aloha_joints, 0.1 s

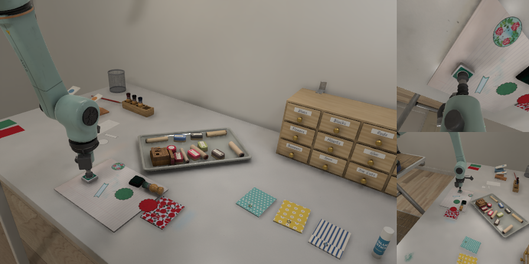R joints -40 63 -7 104 28 14 140, 690 160 15, 0 0 -100, 77 -64 0, 0. Camera 334 -448 521, 72 50 -48, 59 -81 4
[-0.705, 1.105, -0.129, 1.818, 0.482, 0.253, 2.437, 0.00]

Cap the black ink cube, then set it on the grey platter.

[-0.703, 1.110, -0.127, 1.815, 0.483, 0.249, 2.435, 0.00]
